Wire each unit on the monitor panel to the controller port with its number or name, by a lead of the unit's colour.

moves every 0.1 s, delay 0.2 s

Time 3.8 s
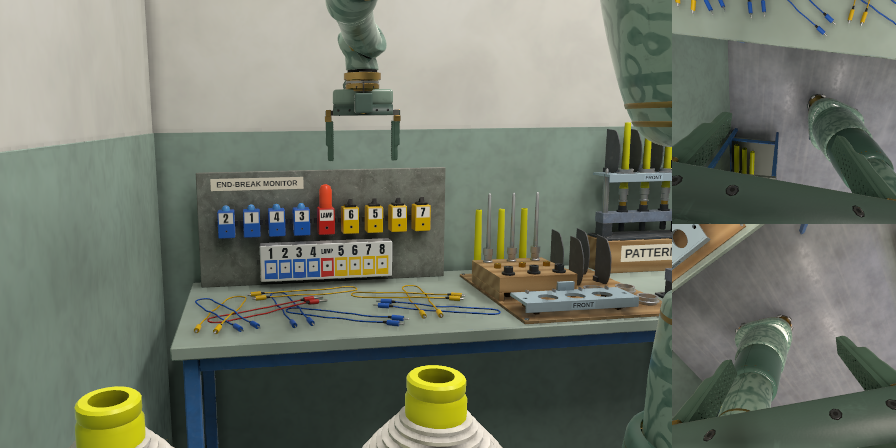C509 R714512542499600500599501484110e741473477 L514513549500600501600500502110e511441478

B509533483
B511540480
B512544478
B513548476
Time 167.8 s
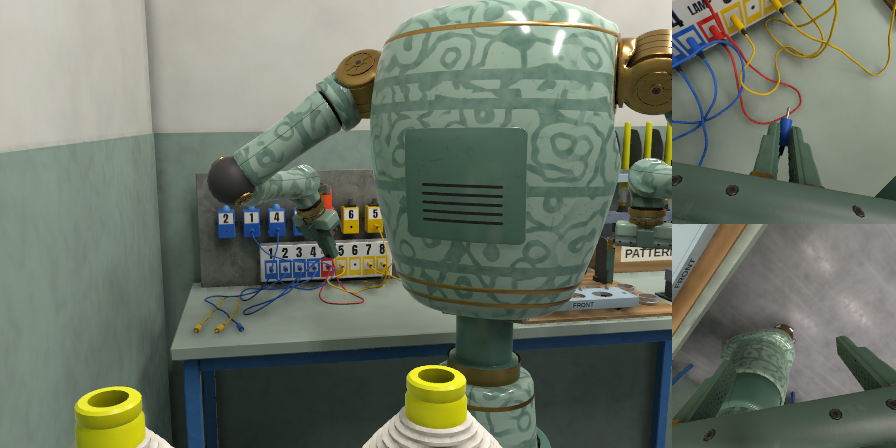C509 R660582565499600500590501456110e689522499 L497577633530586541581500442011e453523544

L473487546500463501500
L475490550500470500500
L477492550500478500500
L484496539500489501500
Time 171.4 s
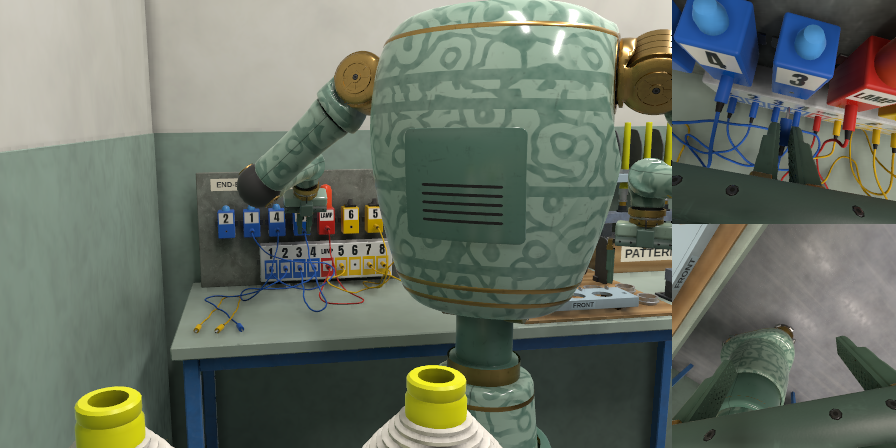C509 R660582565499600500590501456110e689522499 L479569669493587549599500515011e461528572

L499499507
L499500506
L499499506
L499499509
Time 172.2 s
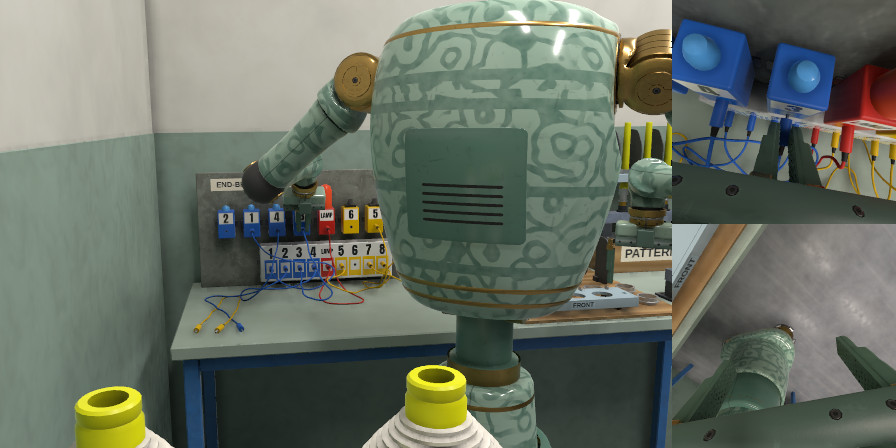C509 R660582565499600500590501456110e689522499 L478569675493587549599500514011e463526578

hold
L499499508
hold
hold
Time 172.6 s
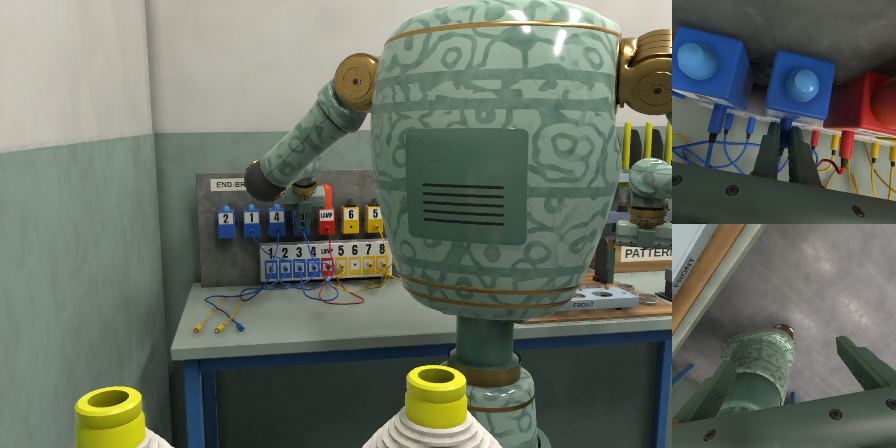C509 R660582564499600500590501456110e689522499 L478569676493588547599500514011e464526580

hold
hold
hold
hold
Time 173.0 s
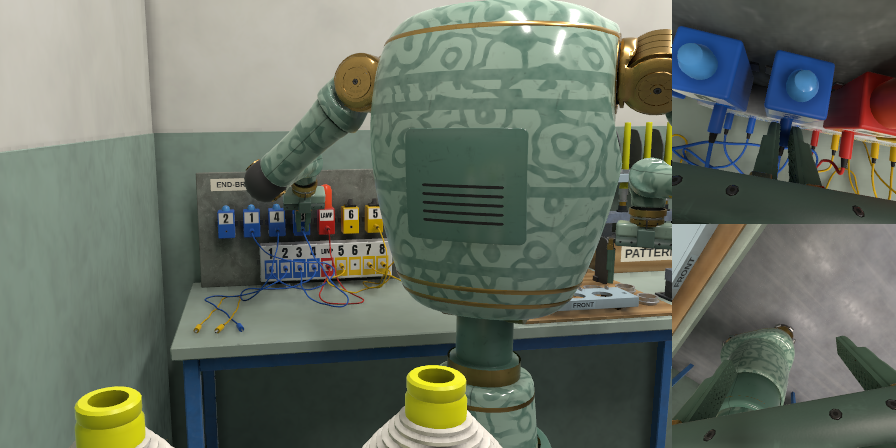C509 R660582564499600500590501456110e689522499 L478569676493588547599500514011e464526580

hold
hold
hold
hold
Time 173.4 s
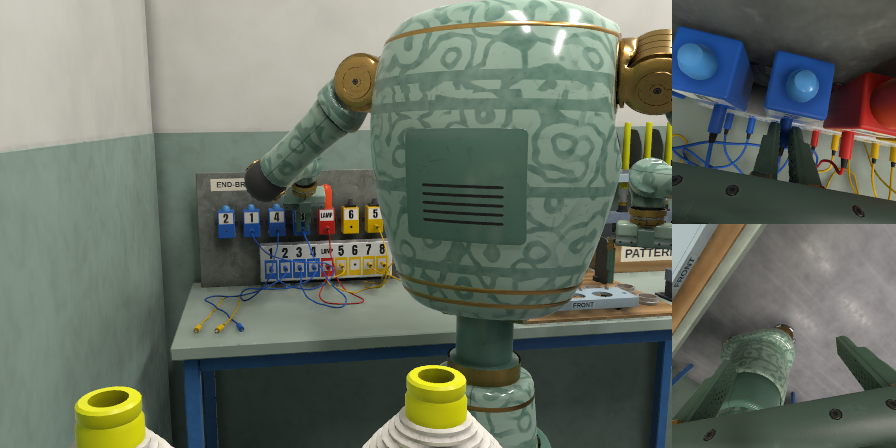C509 R660582564499600500590501456110e689522499 L478569676493588547599500514011e464526580

hold
hold
L500499504
L500499499
L501499499
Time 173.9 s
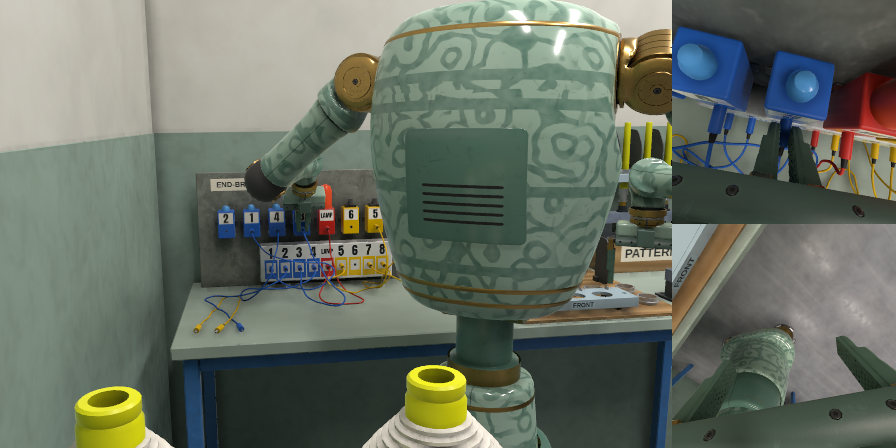C509 R660582564499600500590501456110e689522499 L478569676493588547599500514011e464526580

L501499499501500499510
hold
hold
hold
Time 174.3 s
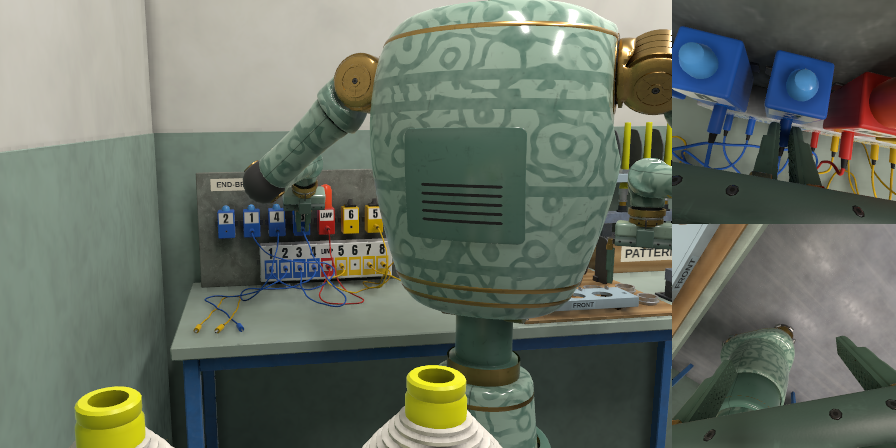C509 R660582565499600500590501456110e689522499 L478569676493587549599500514013e464526579

L500499497
L500496487
L499493474500502500500
L493494458500512500500e480497460
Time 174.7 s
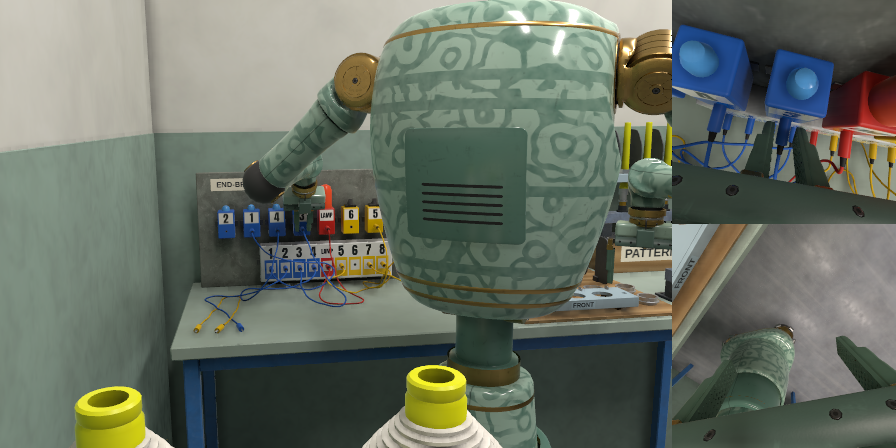C509 R660582565499600500590501456110e689522499 L478568676494587549599499514021e463526578

L488497448500524501500e477496445
L485500449500534501500e481493446
L485503455500541501500e486491455
L485506460500544500500e490490467
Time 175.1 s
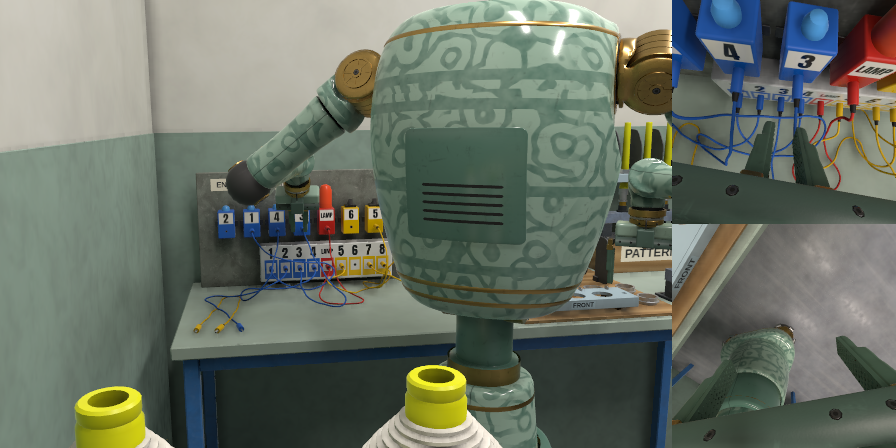C509 R660582565499600500590501456110e689523499 L476566659502587550600500496021e456525562

L485508464500544500500e493491480
L485509466500544500500e495492491
L485510467500544501500e495491500
L485510468500544501500e494491507
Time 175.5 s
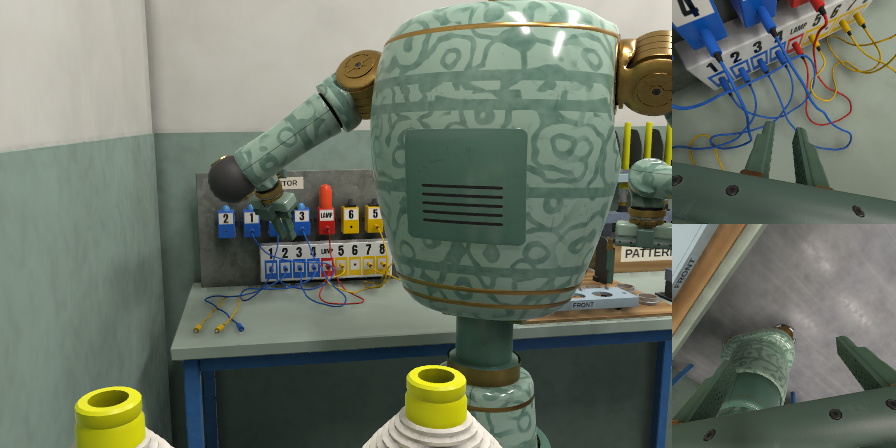C509 R660582565499600500590501456110e689523499 L470569642530587540579501439021e452521547

L484510469499544500500e495491513
L484511470499544500500
L484511470500544500500
L483512470500544501500
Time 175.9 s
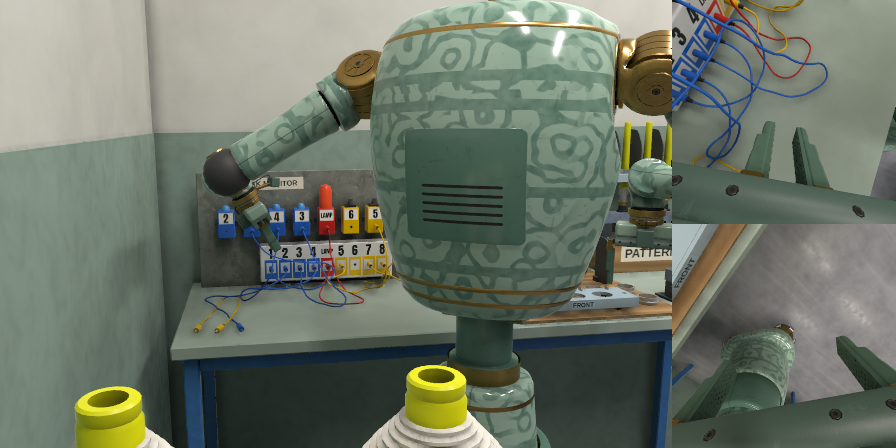C509 R659582565499600500590501456110e689523499 L463573628547587514525502403021e449518548

L482512471499544501503
L481513472499544501500
L481514473500543501500
L480515473500543501500
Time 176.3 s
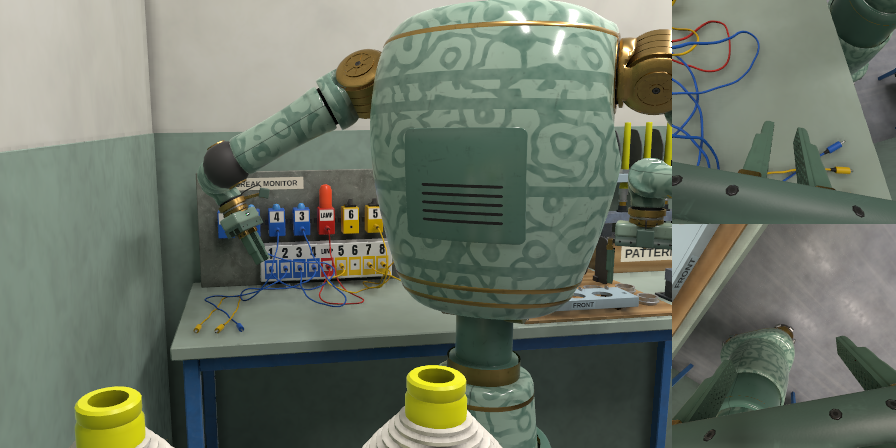C509 R660582565499600500590501456110e689522499 L456578615546587483461502408024e448515555

L480517473499543501500
L479519473499544501500e508516493
L478522473500543501500e511522485
L476529471500540501500
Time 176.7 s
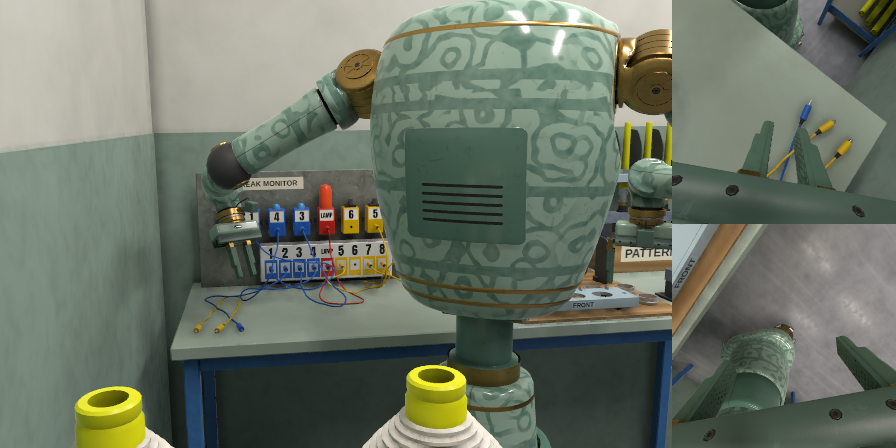C509 R660582565499600500590501456110e689522499 L448585603525588459413501450024e450517558

L476534472500536501500
L483532480500523500500
L492525490
L497515496500501501500
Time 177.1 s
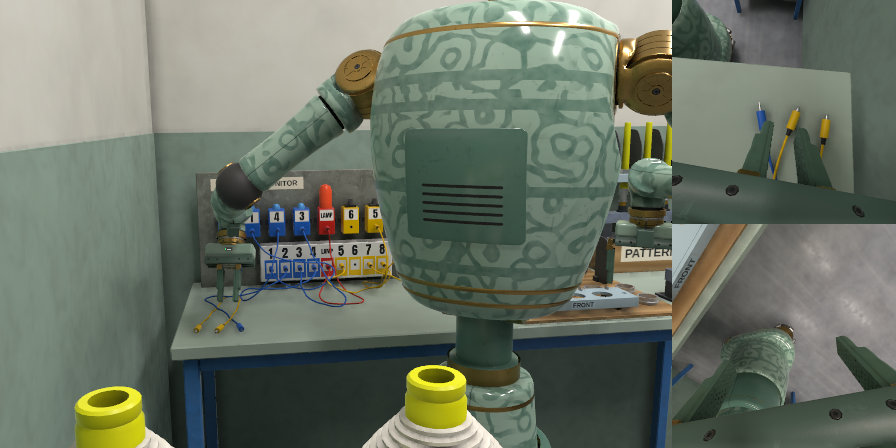C509 R660582565499600500590501456110e689523499 L438598591496588452400500508024e455527550

L499505499
hold
hold
L499503499500503500500
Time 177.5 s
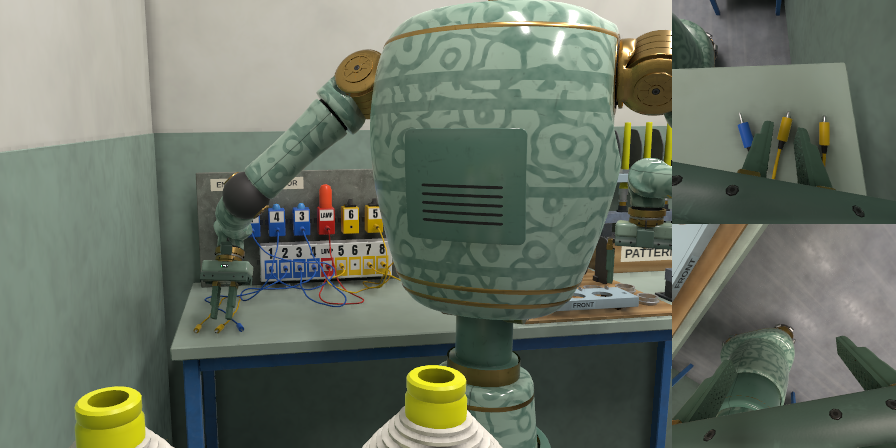C509 R660582565499600500590501456110e689523499 L436605588492587452401500515024e458530550

L498507498500505500500
L498510498
L498511498500501500500
L499509499
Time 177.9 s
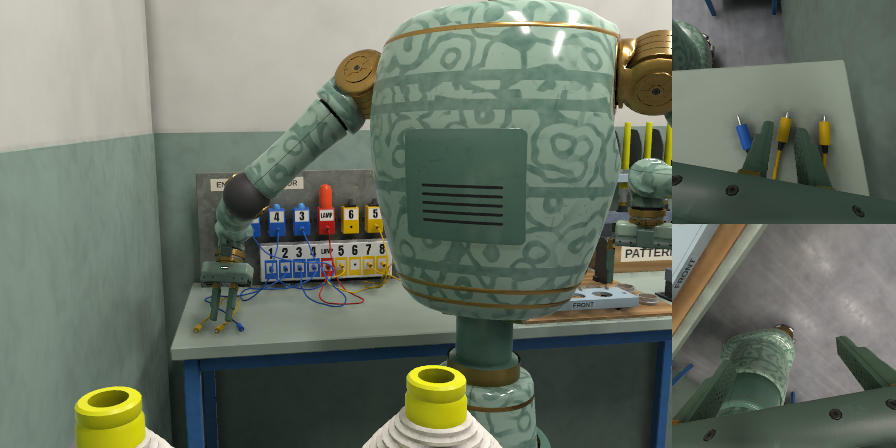C509 R660582565499600500590501456110e689523499 L435606588490587452402500519024e458530549

L499505500
L500502500
hold
hold
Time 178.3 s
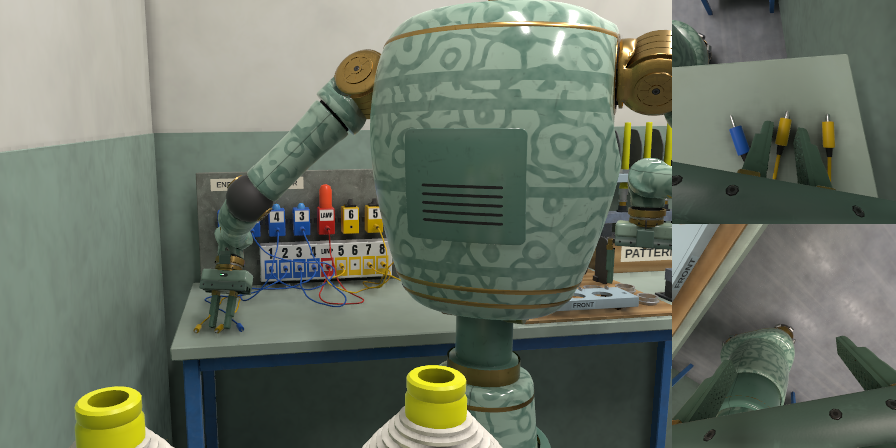C509 R660582565499600500590501456110e689523499 L435610588490587452402500520024e460531551

L500500500500500500476
hold
hold
hold
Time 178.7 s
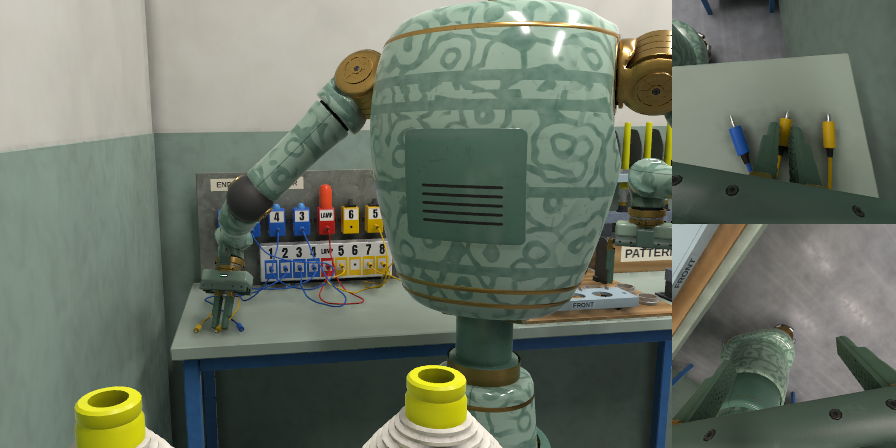C509 R660582565499600500590501456110e689523499 L435610588490587452402500520011e460532551

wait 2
L502488500e499499494
L506476501500499500500
L516465504500492500500
L527460507500484500500
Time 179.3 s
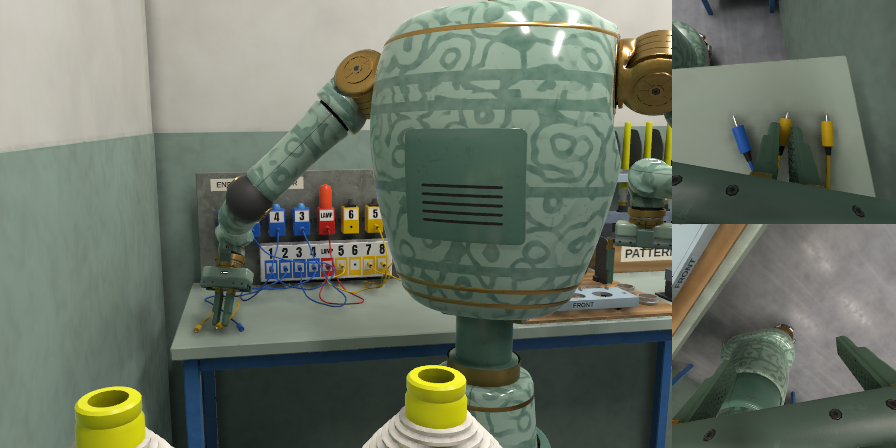C509 R659582565499600500590501456110e689523499 L435607588490588453402500520011e459531550

L534465509500474499500
L535473510499466499500
L535480512499463499500
L534484512499462499500
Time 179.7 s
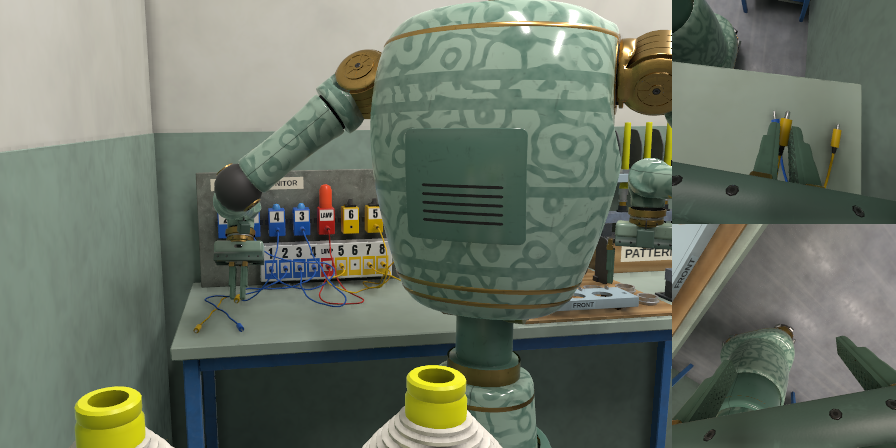C509 R660582565499600500590501456110e689523499 L447592591504588453400500492011e455526547

L533488512500462499500
L532490513500462499500
L531491514500462499500
L530492515500462499500e503505486
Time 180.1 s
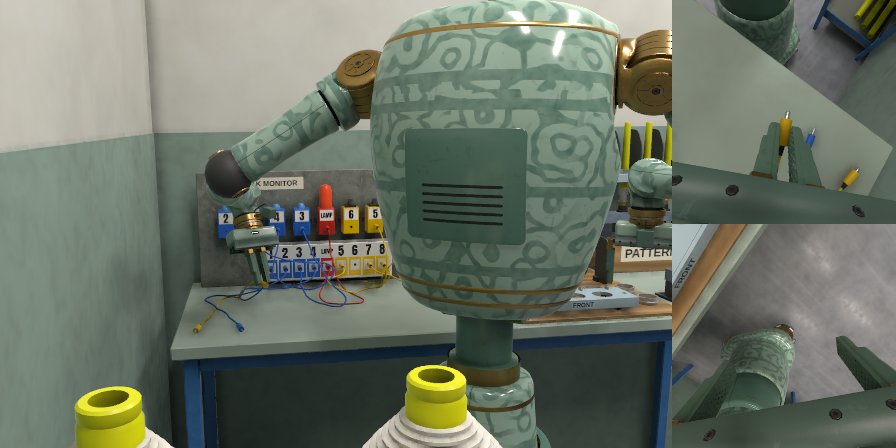C509 R660582565499600500590501456110e689523499 L461586596529588461419500441011e450519548

L529494516500463500500e507509483
L529495516500463500500e509511482
L528496517500463499500
L527497517501463499500
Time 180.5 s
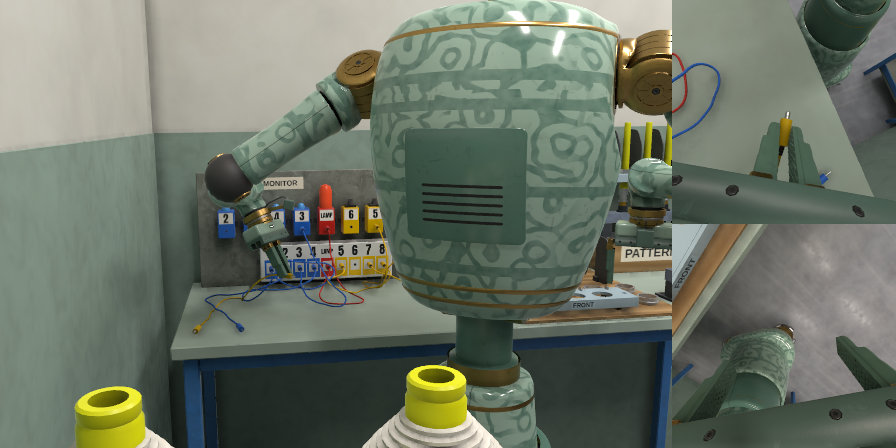C509 R660582565499600500590501456110e689522499 L472583602544587479457500410011e451521543

L526497518501463500500
L526497519500463500500e517518483
L526499521500463500500e521521486
L525500522501463500500e523521489
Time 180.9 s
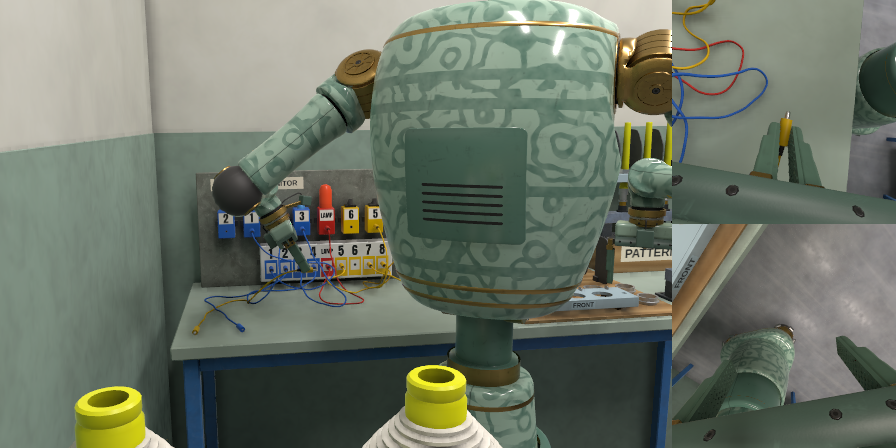C509 R659582565499600500590501456110e689522499 L485582611548587509518500402011e456526535

L525500523501464500500e526522493
L525501523500463500500e530526499
L525503526500463500500e536529505
L525504529501463500500e544532511
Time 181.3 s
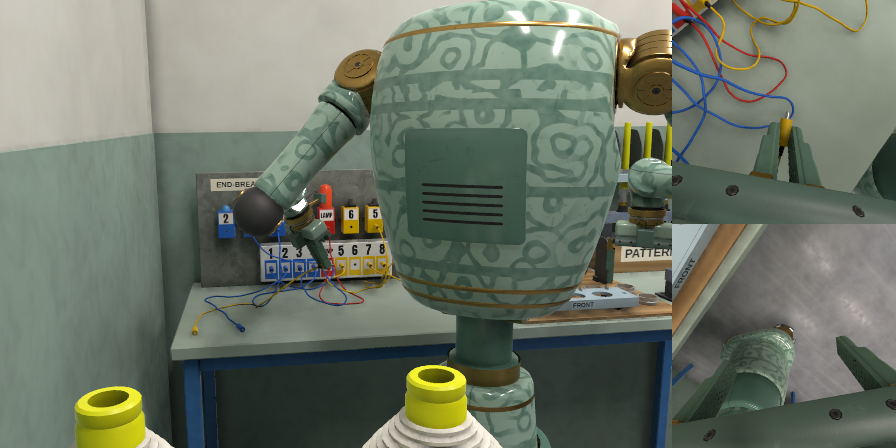C509 R660582565499600500590501456110e689522499 L496582621537587533566500425011e466535530

L524505533501463500500e552532519
L524507536500463500500e560531528
L523509541500466500500
L522512545500471501500
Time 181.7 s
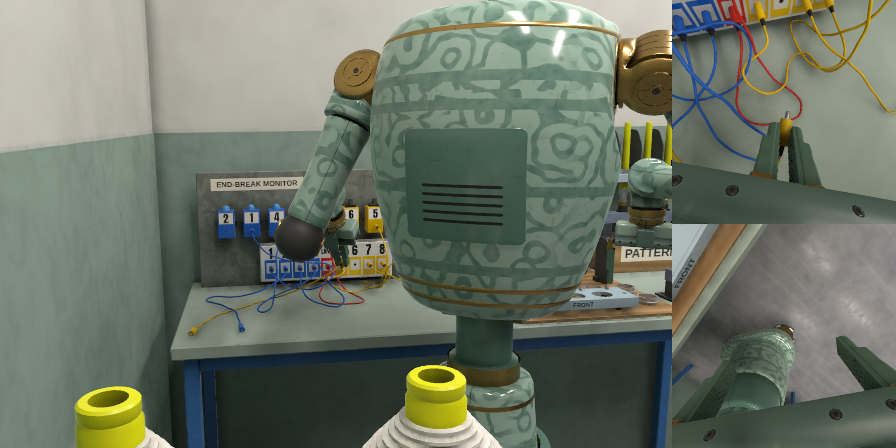C509 R660582565499600500590501456110e689523499 L506584634515586548596500471011e484548535

L518514548500478501500
L514515549500486501500
L508516550500493500500
L502517548
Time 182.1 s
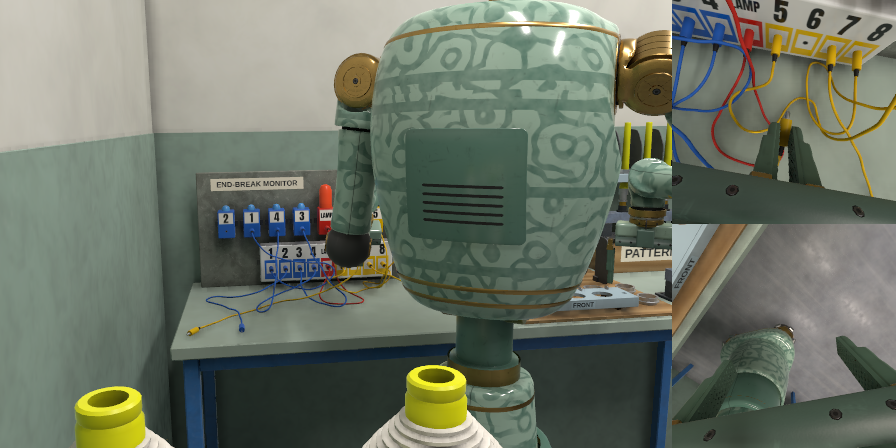C509 R660582565499600500590501456110e689523499 L515589655495586550599499510011e507556553

L499514538
L497510525
L496505512
hold
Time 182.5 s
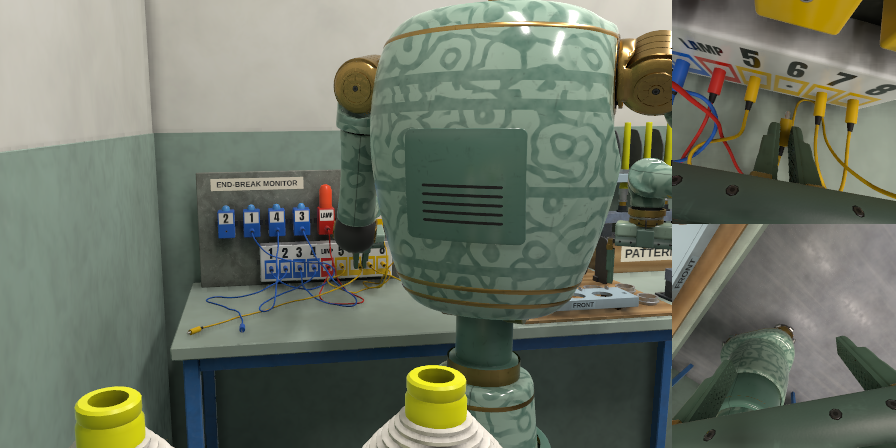C509 R660582565499600500590501456110e689523499 L517594672494586550599499514011e511552572

hold
hold
hold
hold
L498501505498499501500
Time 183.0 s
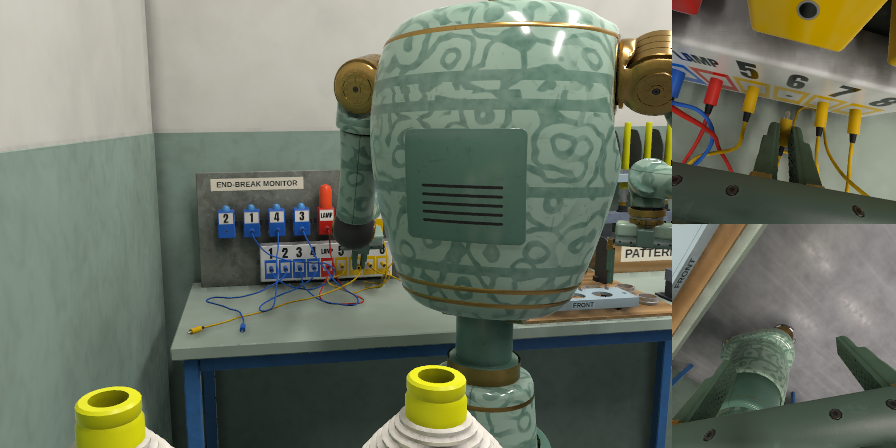C509 R660582565499600500590501456110e689523499 L516596675494586550599499514011e511551575

L497501510497499501500
L498501510498499500500
L498500507
L499500506
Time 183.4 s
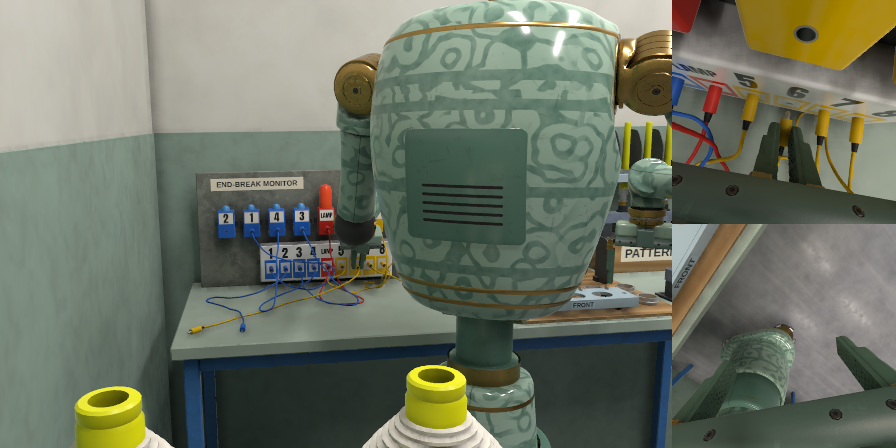C509 R660582565499600500590501456110e689523499 L515596678492588548599501515011e511550578

L499499507
L498499508
L498499509
L498499511
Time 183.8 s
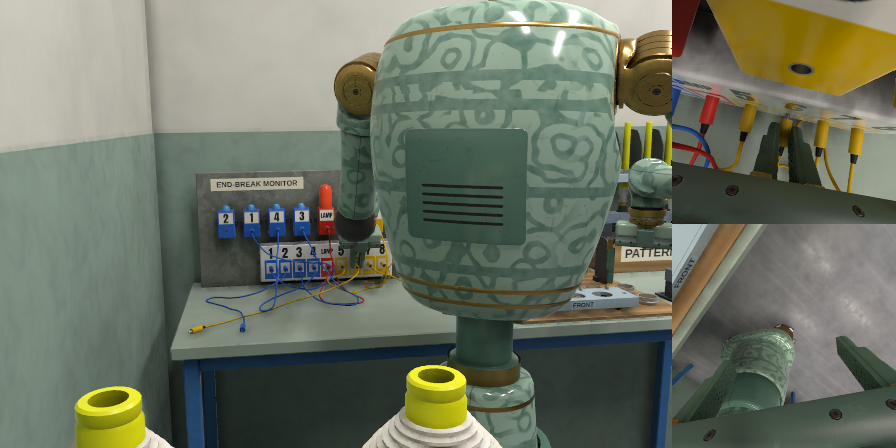C509 R660582565499600500590501456110e689523499 L515596680493588547599500515011e511549582

L498500512
L498500509
hold
hold
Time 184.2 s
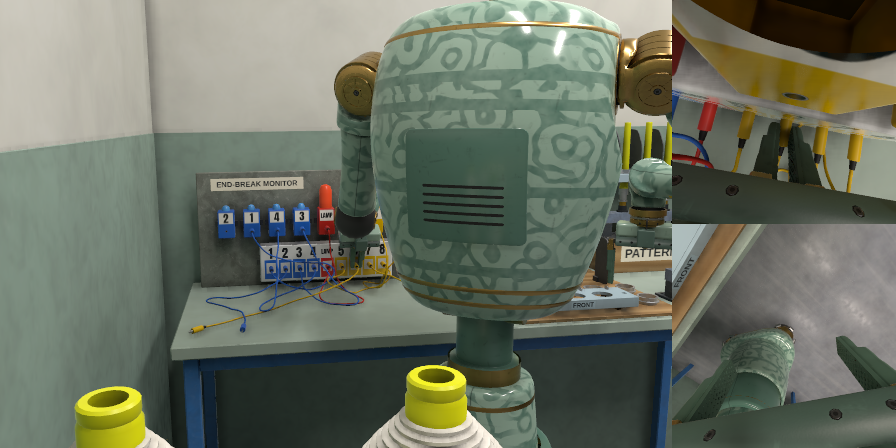C509 R660582564499600500590501456110e689523499 L514596682493589546599501515011e512547585

L499500504
L499500499
hold
L500500499501500500510
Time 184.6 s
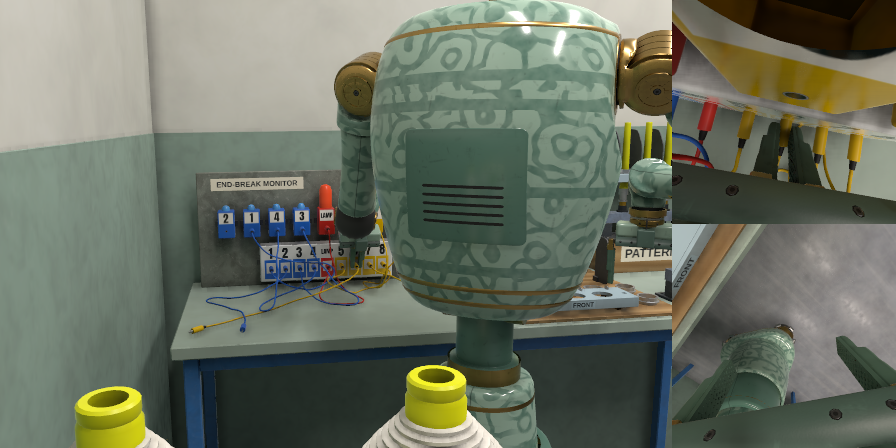C509 R660582565499600500590501456110e689523499 L514596682493588546599500515011e512547584

hold
hold
hold
L500498498
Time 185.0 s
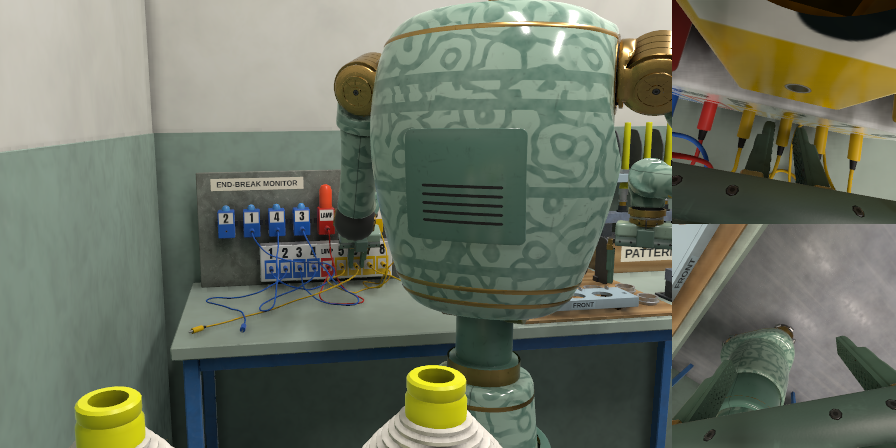C509 R660582565499600500590501456110e689523499 L514596682493588547599500515021e511548583

L500491490
L501482481
L500472468
L497465458500501500500
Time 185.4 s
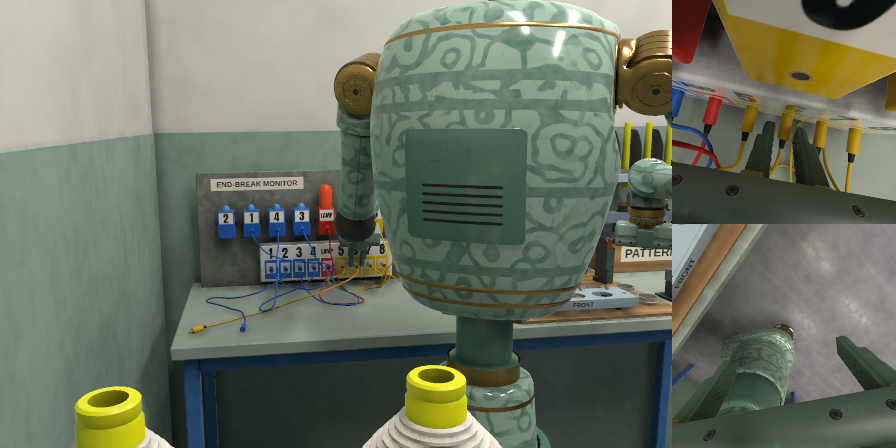C509 R660582565499600500590501456110e689523499 L515594679493588547599500515021e511549581

L493464453500507500500e495511463
L488467452500513500500
L483471451499522500500
L480476451499530501500
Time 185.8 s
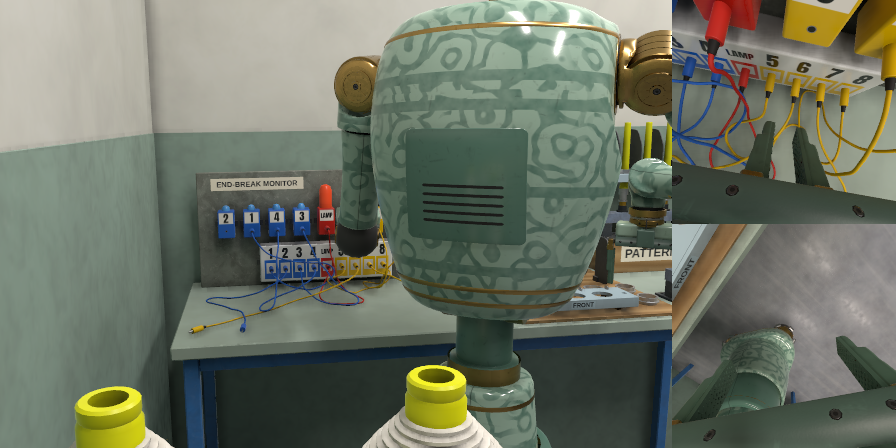C509 R660582565499600500590501456110e689523499 L514581664495587548599500511021e512554567

L477481454500537501500
L476485458500541500500
L475489462499542500500
L475493465499542500500e452479482
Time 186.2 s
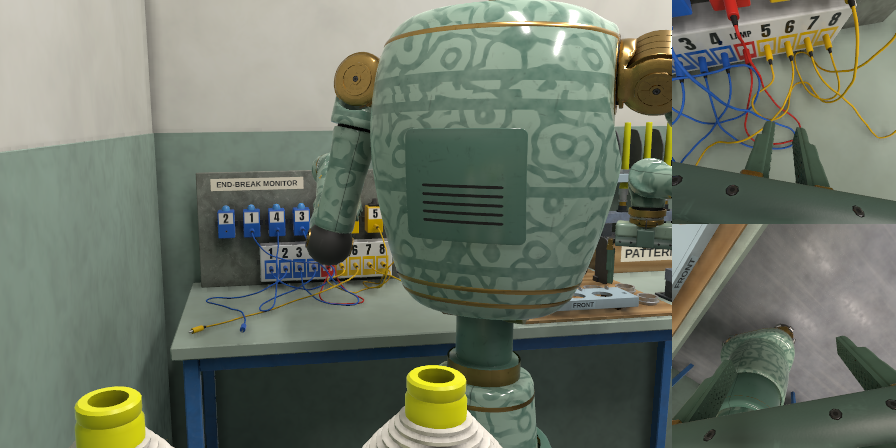C509 R660582565499600500590501456110e689523499 L505570641517587546593502462021e498554551

L476496467500543499500e460478487
L476498469500542499500e463477493
L474501471500542500500e466477498
L473503472499542500500e469477503
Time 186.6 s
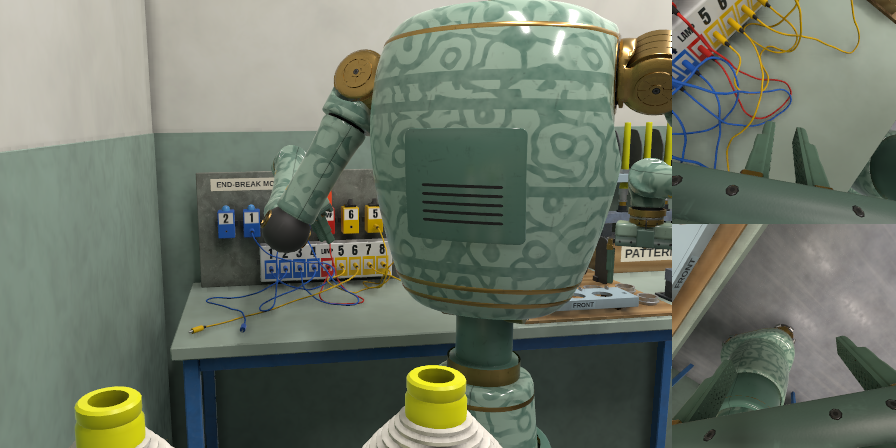C509 R660582565499600500590501456110e689522499 L495567626540587528553502415021e477546543

L474504474499542500500e472477506
L474505475499541500503e476478508
L472507475499541500500e477477509
L471510476500542500500e476474509
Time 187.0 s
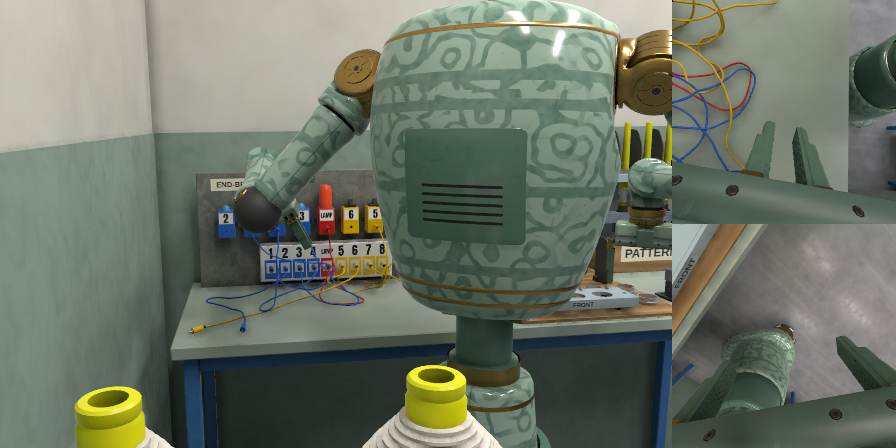C509 R660582565499600500590501456110e689523499 L484569614548588499493502400021e464536543

L471512477500542500500e478474509
L471514478499541501500e481475509
L470517478499541501500e486480508
L467521478499542501500e492487505
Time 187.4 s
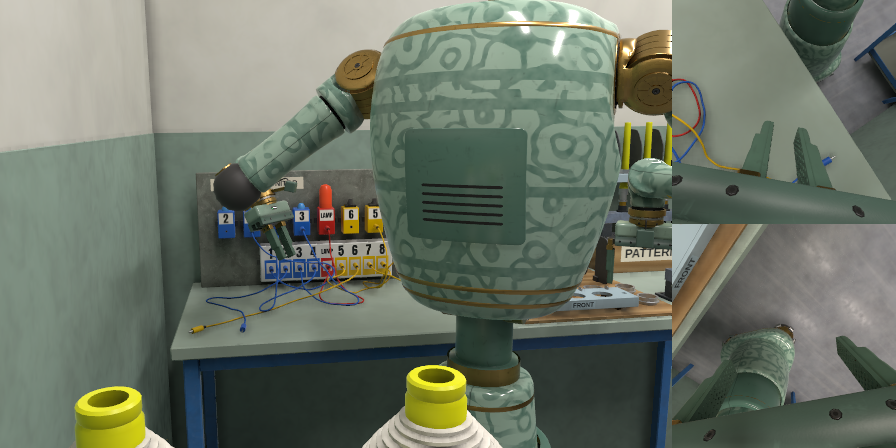C509 R659582565499600500590501456110e689523499 L471574603538588471436502423024e455526546

L466527479500541500500e499498502
L465534481500539500500e508512497
L470543484500529501500e516523495
L476548488500518501500e523530496
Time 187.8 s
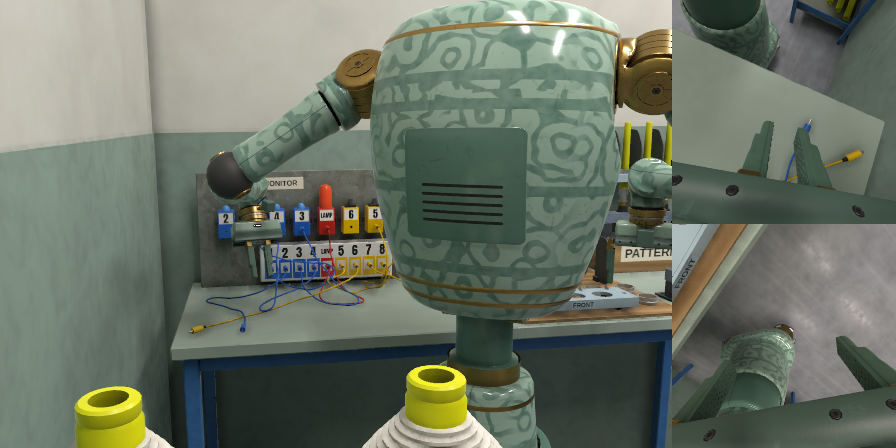C509 R660582565499600500590501456110e689522499 L457584594514588454404501473024e451520549

L486541493501508501500
L495530497
L499515500
L501505500501500500500
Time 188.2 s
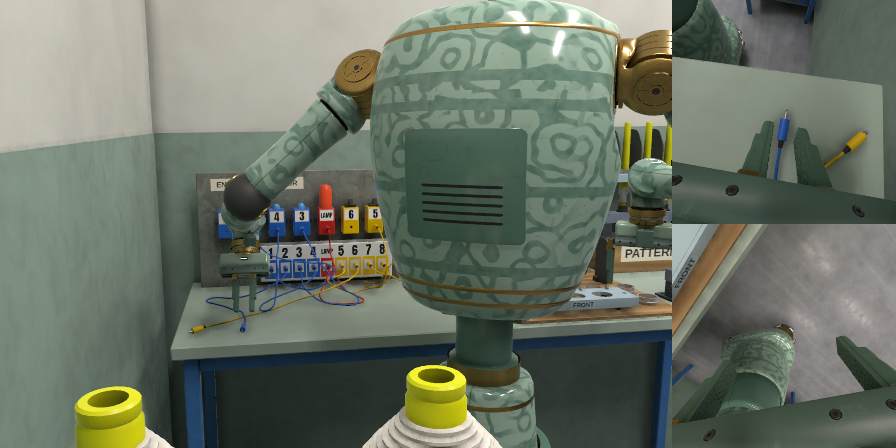C509 R659582565499600500590501456110e689523499 L449601590502587451400500496024e459531548

hold
L500499500500500500500
L500499501
hold
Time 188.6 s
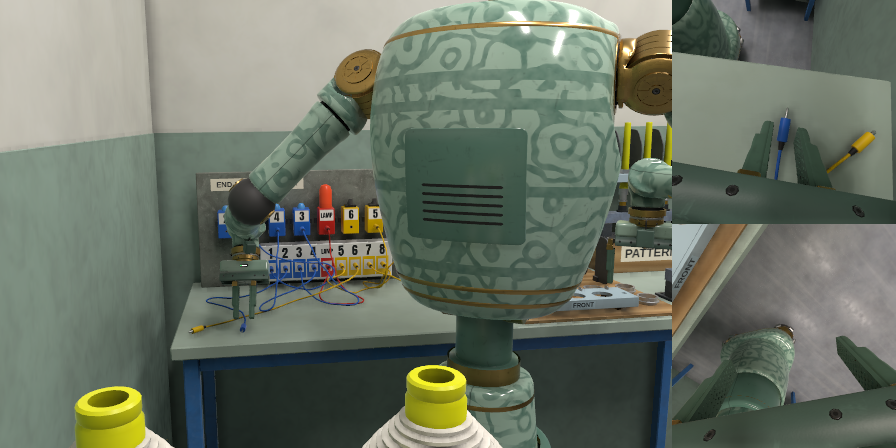C509 R660582565499600500590501456110e689522499 L448605589502588452400500497024e461533548

L500501500
L499504498498499500500
L499507497496498500500
L499510498496498500500
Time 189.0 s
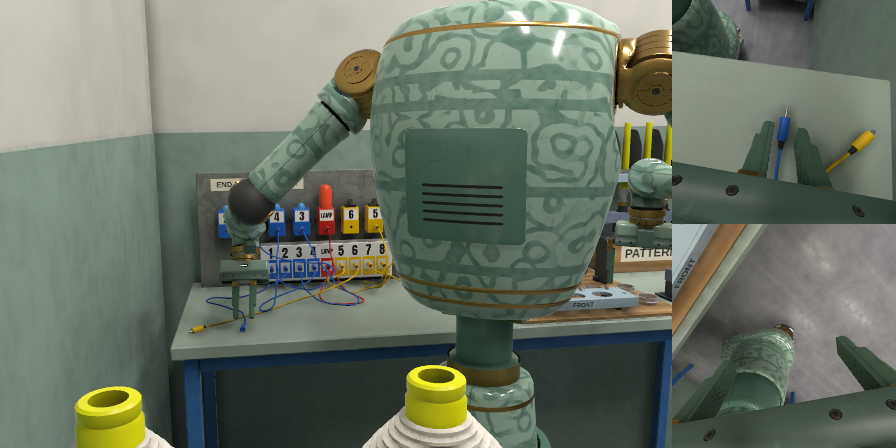C509 R660582565499600500590501456110e689523499 L448605590502587451400500497024e461533549

L499511498
L500509498
L500505499
hold
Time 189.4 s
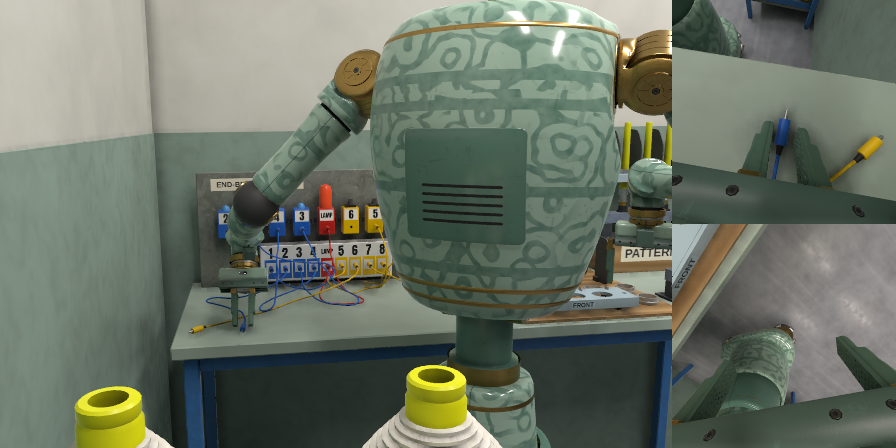C509 R660582565499600500590501456110e689523499 L448609589503585447400500494024e462534552

L500501500
L500500500500500500476
hold
hold
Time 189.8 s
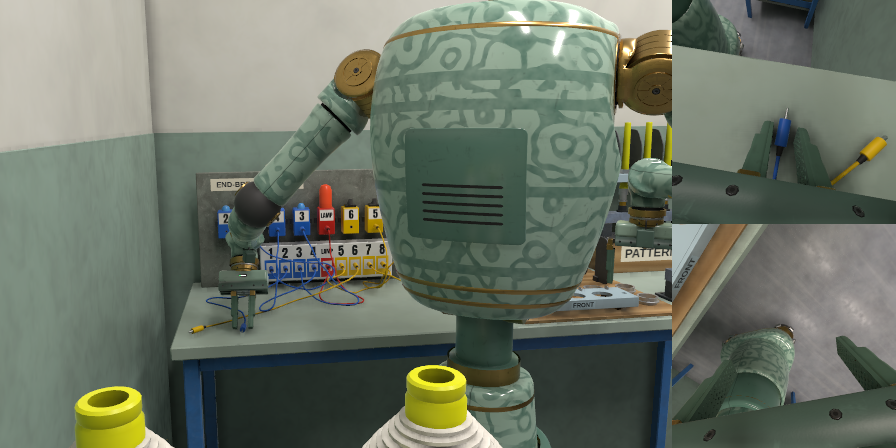C509 R660582565499600500590501456110e689523499 L448610588503585447400500495024e463535553

hold
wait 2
L507491502
L515480505501499500500
L519469513501489500500
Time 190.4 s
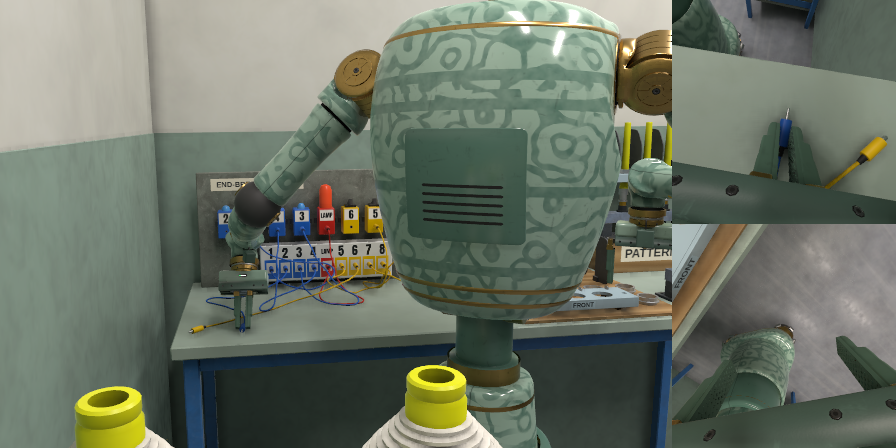C509 R660582565499600500590501456110e689523499 L448610589503585447400500494011e463535553

L520463521500477500500
L515467525499468500500
L509474524500463499500
L505479523501461499500e491488505
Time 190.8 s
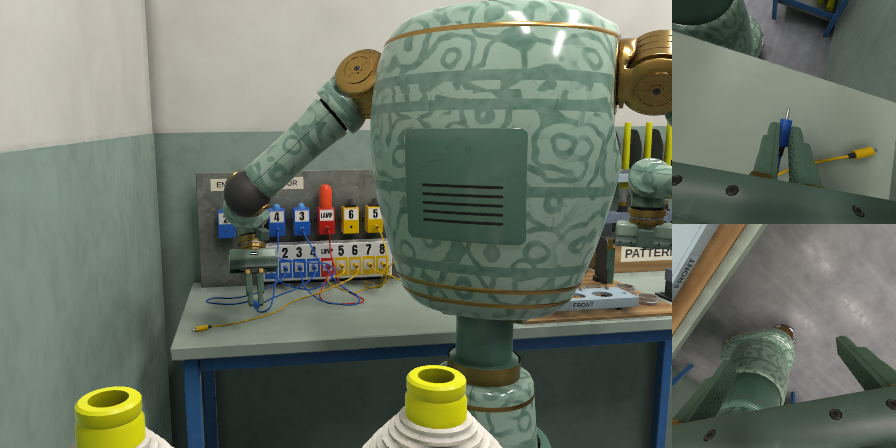C509 R660582565499600500590501456110e689523499 L456597595513586450404499473011e458530553

L503482521501461500500e494492500
L501484522500461500500e496494496
L499485522500461500500
L498486522501462500500
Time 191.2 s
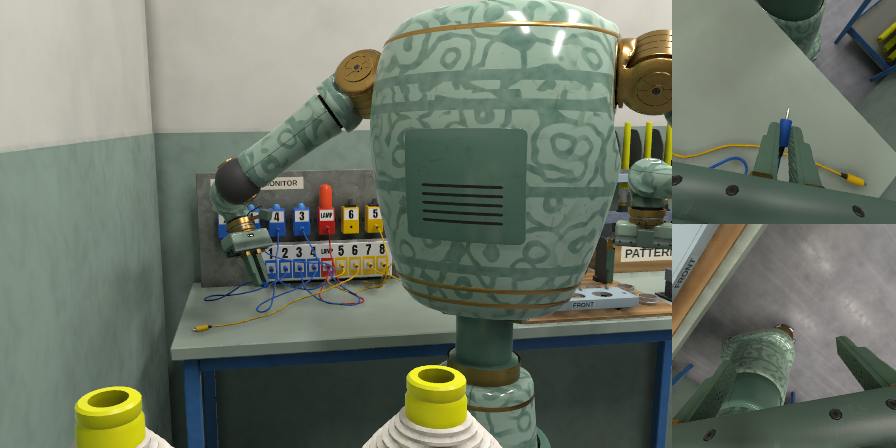C509 R660582565499600500590501456110e689522499 L458588605539586466434500425011e453523555

L497487521501462501500
L497488521500462501500
L495489523500461500500
L494489523501462500500
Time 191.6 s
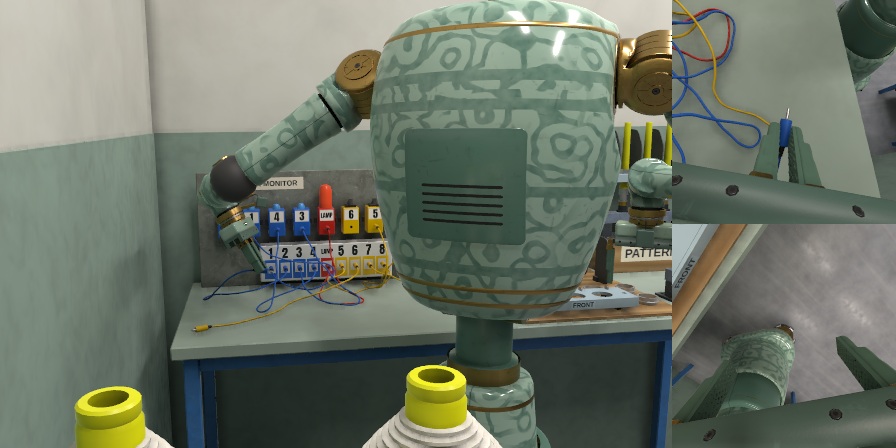C509 R659582565499600500590501456110e689523499 L457582614551586493486500401011e452522551

L492490523501462501500e506508485
L491490523500462501500e507509487
L490490523500462500500
L489490524500461500500
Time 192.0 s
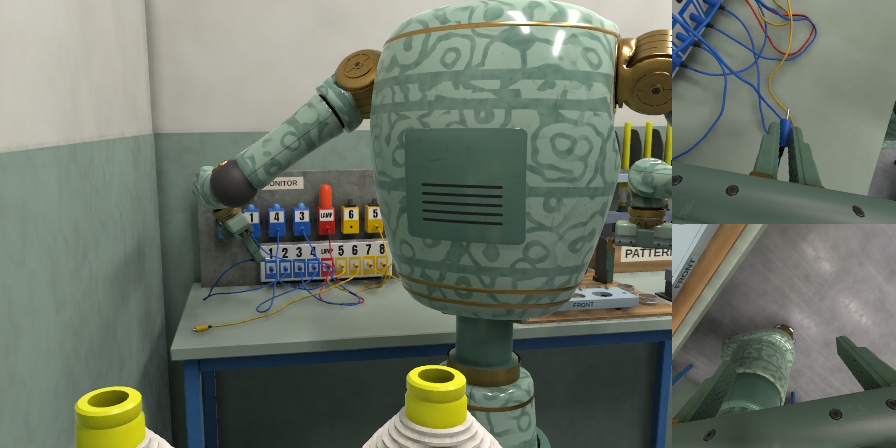C509 R660582565499600500590501456110e689522499 L454578624546586522542500409011e453524545

L487490525501461501500
L485490527501461501500
L484491528500462500500e504506507
L480491531500462500500e503505517
